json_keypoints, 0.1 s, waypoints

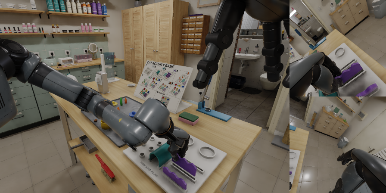R 649 -169 1263, 0 -1 -100, 100 0 0, 96, tips 17 -13 122, 29 106 123, 6 107 125, -18 107 121. L 648 39 931, -1 -1 -100, -82 -57 1, 0, tips 16 -39 122, 24 -55 124, 6 -54 124, -14 -42 56. Camera 493 -353 1319, 11 92 -38, 99 -12 -1
{"right": {"points": [649.6, -168.4, 1383.4, 591.5, -169.0, 1263.5, 707.5, -169.1, 1263.4], "thumb": [16.9, -12.7, 121.9], "index": [29.1, 106.0, 123.5], "middle": [5.6, 107.0, 124.6], "ring": [-18.0, 106.8, 121.1]}, "left": {"points": [648.9, 40.4, 1050.6, 640.0, 33.6, 930.7, 656.4, 45.0, 930.5], "thumb": [16.4, -38.6, 122.0], "index": [24.2, -54.5, 124.3], "middle": [5.6, -54.3, 124.0], "ring": [-13.5, -42.3, 56.5]}}

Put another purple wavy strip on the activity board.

{"right": {"points": [649.3, -168.4, 1383.6, 591.4, -168.7, 1263.6, 707.4, -169.4, 1263.6]}, "left": {"points": [648.3, 41.9, 1045.5, 639.8, 34.4, 925.6, 656.3, 45.9, 925.5], "thumb": [22.4, -74.2, 102.1], "index": [22.1, -34.5, 113.8], "middle": [5.6, -35.4, 112.7], "ring": [-13.3, -41.4, 57.2]}}
